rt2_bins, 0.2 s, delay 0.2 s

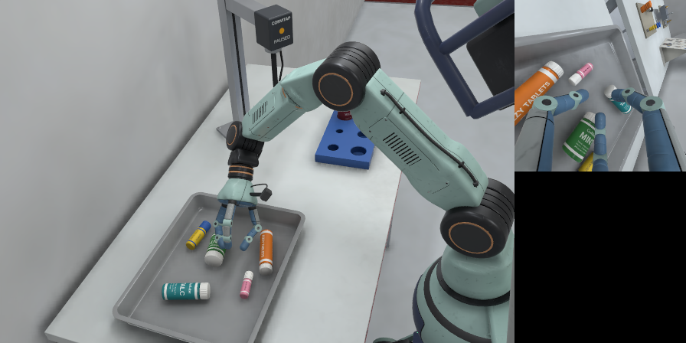R 477 12 90, 1 77 -64, 87 30 38, 39, tips 0 -28 146, 24 14 147, -24 14 147. Camera 176 775 950, 22 -75 -63, -97 -21 -8

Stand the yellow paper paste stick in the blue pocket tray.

0 153 105 128 124 128 116 184 128 128 128 128 128 128 128 128 128
